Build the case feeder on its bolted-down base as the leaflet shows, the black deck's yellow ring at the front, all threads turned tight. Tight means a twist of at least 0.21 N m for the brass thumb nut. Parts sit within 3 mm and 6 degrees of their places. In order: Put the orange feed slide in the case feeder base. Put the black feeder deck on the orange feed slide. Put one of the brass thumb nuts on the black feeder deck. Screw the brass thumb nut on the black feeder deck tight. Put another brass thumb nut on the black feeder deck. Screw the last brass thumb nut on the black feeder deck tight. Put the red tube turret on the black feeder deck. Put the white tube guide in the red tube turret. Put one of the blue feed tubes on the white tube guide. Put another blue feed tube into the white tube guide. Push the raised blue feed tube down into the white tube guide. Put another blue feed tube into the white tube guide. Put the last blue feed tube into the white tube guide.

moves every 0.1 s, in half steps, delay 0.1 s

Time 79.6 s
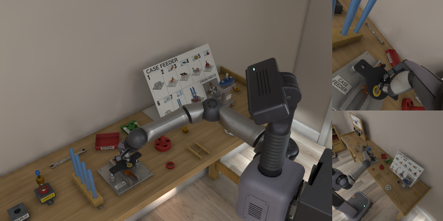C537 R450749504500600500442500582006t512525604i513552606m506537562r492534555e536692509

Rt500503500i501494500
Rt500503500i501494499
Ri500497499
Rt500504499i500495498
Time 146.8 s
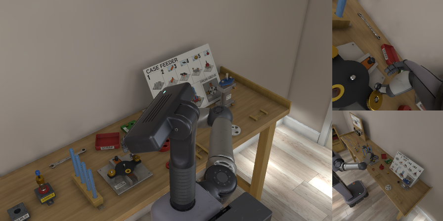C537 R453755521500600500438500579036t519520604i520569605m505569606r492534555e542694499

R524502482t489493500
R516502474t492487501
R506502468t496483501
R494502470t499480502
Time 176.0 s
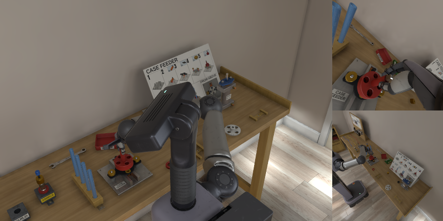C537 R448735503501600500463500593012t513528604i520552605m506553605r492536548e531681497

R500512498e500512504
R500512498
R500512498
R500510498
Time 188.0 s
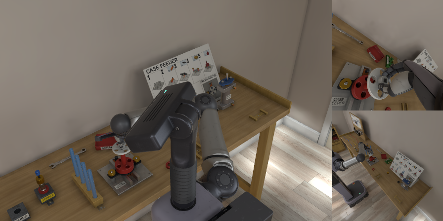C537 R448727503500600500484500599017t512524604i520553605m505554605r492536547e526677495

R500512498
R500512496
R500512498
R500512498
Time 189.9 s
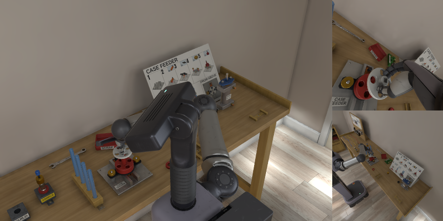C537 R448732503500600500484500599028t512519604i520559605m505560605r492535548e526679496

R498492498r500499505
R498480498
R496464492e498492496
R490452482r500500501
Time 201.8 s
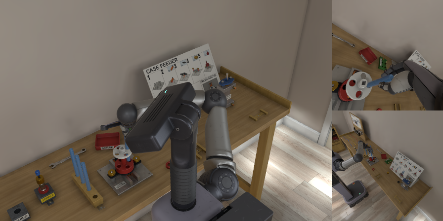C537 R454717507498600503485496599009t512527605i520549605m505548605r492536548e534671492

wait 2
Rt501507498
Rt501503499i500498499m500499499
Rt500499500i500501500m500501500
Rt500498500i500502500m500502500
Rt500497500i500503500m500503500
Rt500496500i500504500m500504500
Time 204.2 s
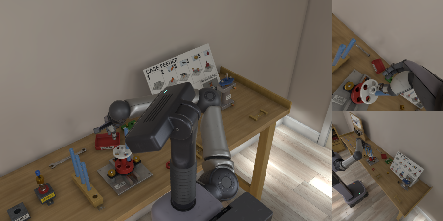C537 R441710497499600503453497588021t513523605i520556605m505556605r492533556e527669490

R427520443498442498500
R427520443498442498500e454522504
R429522443498444500500e452526504
R434518449498448500500e454524502
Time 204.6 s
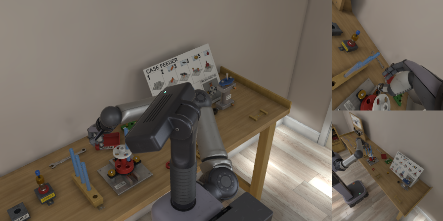C537 R428714487500600501425499566021t513523605i520556605m505556605r492533556e520671490

R444516456498456500500e458520500
R456512464498466500500e468518500
R468510472500474500500
R480504482500484500500
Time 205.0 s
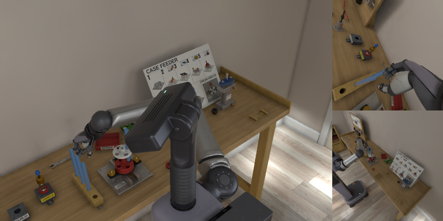C537 R418717479501600500410501543021t513523605i520556605m505556605r492533556e512675490

hold
hold
R500500498
hold
hold
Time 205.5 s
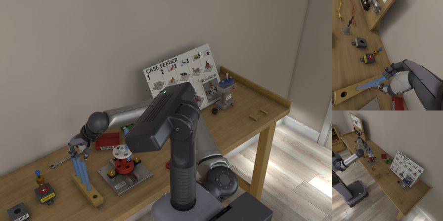C537 R415718477501600500407501537021t513523605i520556605m505556605r492533556e510676490

hold
hold
R502500498
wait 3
R502512498t500498500i500501500m500502500
R504526498
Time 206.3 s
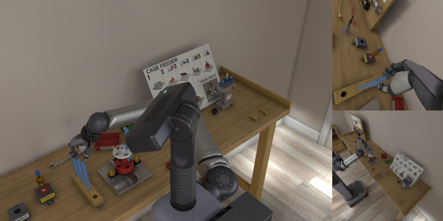C537 R416718477501600500407501537021t513523605i520556605m505556605r492533556e510676490

R504538498500498502500i500501500
R502542498
R502538498
R500530498500500500500
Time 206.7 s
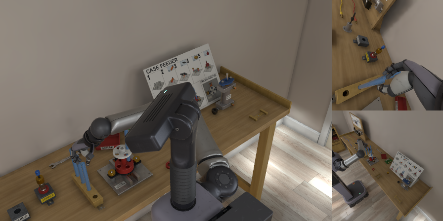C537 R416725477500600500407500536024t512521605i520557605m505558605r492533556e510677491

hold
hold
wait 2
Rt500506500i500495500m500495500
hold
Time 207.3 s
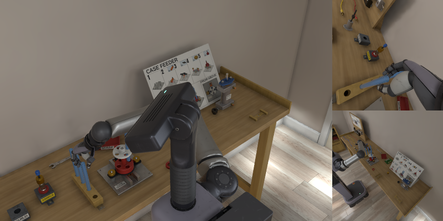C537 R416728477500600500407500536024t512521605i520557605m505558605r492533556e510679492

Rt500506500i500495500m500495500
Rt500506500i500495500m500495500
Rt500505500i500495500m500495500
R500500498t500501500i500498500m500495500
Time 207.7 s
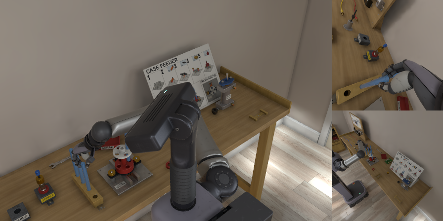C537 R416728477500600500407500536012t512527605i520552605m505552605r492533556e510679492

Rt501504498m500499499
Rt501509497i499497499m500498498r500501498
R500492498r500500497
R500478498e502498500
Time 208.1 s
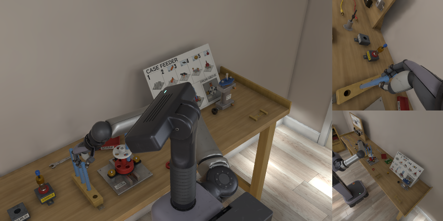C537 R416728477500600500407500536010t513528605i520551606m505551605r492534555e510679492

R502456500t501507498m500497499r500500498e504492498
R504438502500502500500r500500498e506484494
R516424514500508500500e518472492
R534414532502518500500i499496499r500500498e534468494
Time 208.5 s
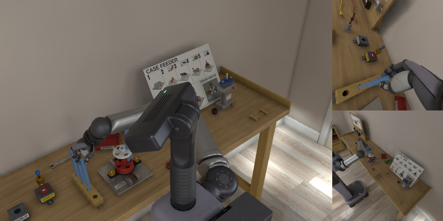C537 R416722478500600500407500536009t512529604i520551606m505551605r492534552e511677491

R550410550502528502500e550466496
R563408561502532502500t501507498r500501498e556470498
R567408565502534502500i499495498
R567410567502536502500
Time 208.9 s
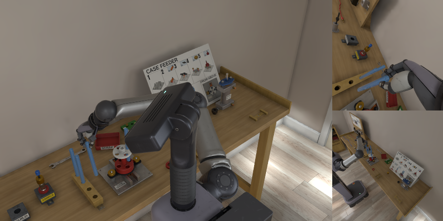C537 R424707485499600501413499549009t512529604i520551606m505551605r492534550e518672491

R569416567502536502500
R571424569502538502500i499496499m500496499r500501499e548482492
R569438567502536502500e544490496
R563458561502534502500
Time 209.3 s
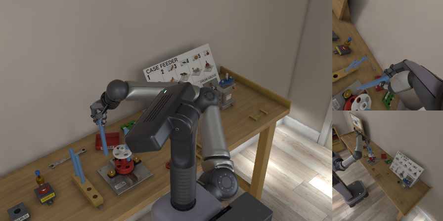C537 R436692498498600502425497566009t512529604i520550605m505551605r492535549e528667489

R546484548502524502500
R526510526500514500500
R508520510500506500500
R500516500
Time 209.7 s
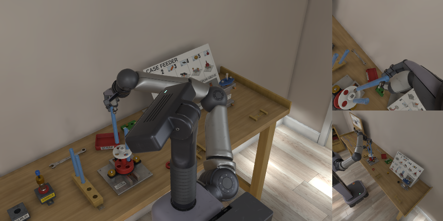C537 R445688507497600503437496578009t512529604i520551606m505551606r492536548e534667489

hold
hold
hold
R500508498
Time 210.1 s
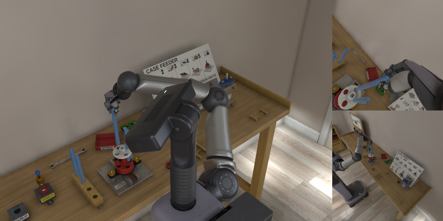C537 R445690508497600503438496578009t512529604i520551606m505551606r492536548e534668490

R500518498
R500524498
R498520496
R498512496
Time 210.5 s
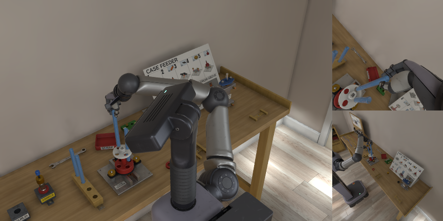C537 R445693508497600503438496578009t512529604i520551606m505551606r492536548e535668490

hold
hold
hold
hold
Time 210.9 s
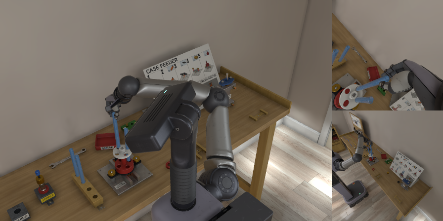C537 R445695508497600503438496578009t512529604i520551606m505551606r492536548e535669490

R498502498
R498506498
R498510498
R498510496
R500510496
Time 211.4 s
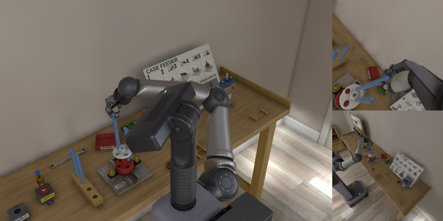C537 R445696508497600503438496578009t512529604i520551606m505551606r492536548e535669491

R500508498
R500508498
R498508498
R498506498
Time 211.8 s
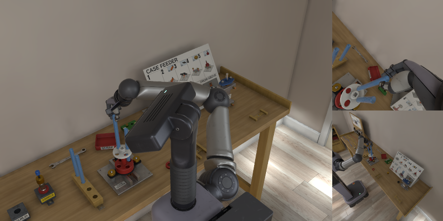C537 R445698508497600503438496578009t512529604i520551606m505551606r492536548e535670491

hold
hold
hold
R500518496e500512508
R498538496
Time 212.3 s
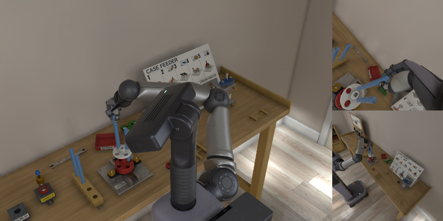C537 R445698508497600503438496578009t512529604i520551606m505551606r492536548e536670491

R498556498
R498560498m499496497
R500552498
R500538496
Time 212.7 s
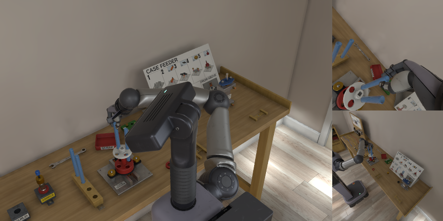C537 R445708508497600503438496578009t512529604i520551606m505550605r492536548e536673493

R500522498
hold
hold
hold
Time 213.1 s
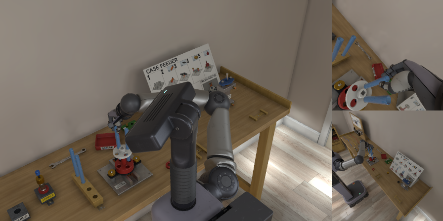C537 R445712508497600503438496578009t512529604i520551606m505550604r492536548e537674494

R498498496
Rm500497499
R498502498
R498506498
R498512498
R498512498
R500512498
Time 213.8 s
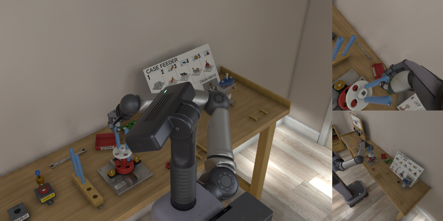C537 R445713508497600503438496578009t512529604i520551606m505550605r492536548e537675494

R500512498
R500512498
R498512498
R498512498e498510504
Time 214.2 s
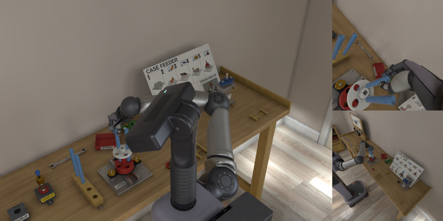C537 R445715508497600503438496578009t512529604i520551606m505550605r492536548e537675494

R498510496
R500508496
hold
R500500498
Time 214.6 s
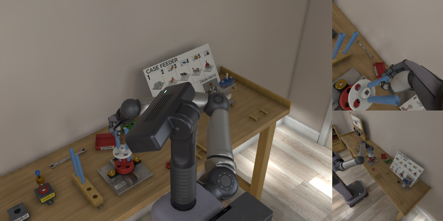C537 R445717508497600503438496578009t512529604i520551606m505550605r492536548e537677495

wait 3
Rt500505499i500496499m500498500
Rt500502500i500499500m500499500
Rt500499500i500501500m500501500
Rt500498500i499503500m500502500
Rt500497500i500504500m500504500
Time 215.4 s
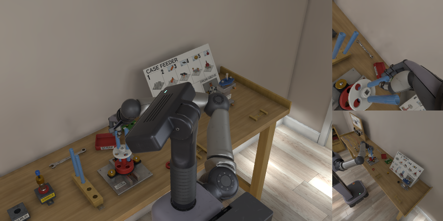C537 R445717508497600503438496578010t512528605i520551606m505551605r492536548e537677495

Rt500496500i500505500m500505500
Rt501496500m500503500r500499503
Rr500499504
Rm501500500r500499505
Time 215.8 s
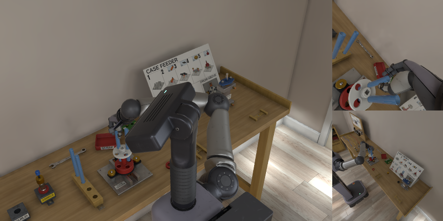C537 R445718508497600503438496578019t512524605i520556606m505556605r492535549e537677495

Rr500499504
R498496498i500499500r500499503
R498484496
R498468496
